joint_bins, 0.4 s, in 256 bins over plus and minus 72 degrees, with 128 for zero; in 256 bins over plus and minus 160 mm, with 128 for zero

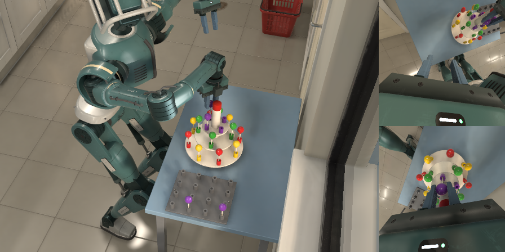R joints 109 20 -98 101 -71 86 -63, 403 -23 221, -2 0 -100, 62 79 -2, 25. L joints 113 83 -65 133 -59 97 -144, 294 259 353, 31 -29 -91, -42 -90 15, 44. Torso joints 333. Base. Camera 821 -1385 1577, -24 65 -72, 93 36 2

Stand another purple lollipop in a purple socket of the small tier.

126 128 126 129 125 126 129 1 128 128 128 128 128 128 128 102 128 128 128 128
